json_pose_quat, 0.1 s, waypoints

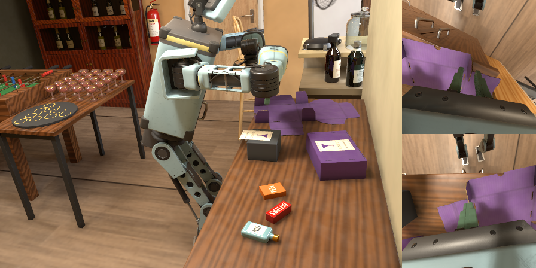R 364 -105 107, -11 0 -99, -1 100 0, 0. L 322 113 95, 12 -1 -99, 0 100 -1, 26. Base. Camera 289 -1592 675, -14 89 -43, 99 11 -10
{"right": {"position": [0.364, -0.105, 0.107], "rotation": [0.056, 0.004, -0.998, 0.000], "gripper": 0.000}, "left": {"position": [0.322, 0.113, 0.095], "rotation": [0.058, 0.000, 0.998, -0.005], "gripper": 0.026}, "base": [0.000, 0.000, 0.000]}

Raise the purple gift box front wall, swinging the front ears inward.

{"right": {"position": [0.364, -0.104, 0.107], "rotation": [0.056, 0.004, -0.998, -0.004]}, "left": {"position": [0.330, 0.115, 0.038], "rotation": [0.133, 0.004, 0.991, -0.007]}, "base": [0.001, 0.001, 0.000]}
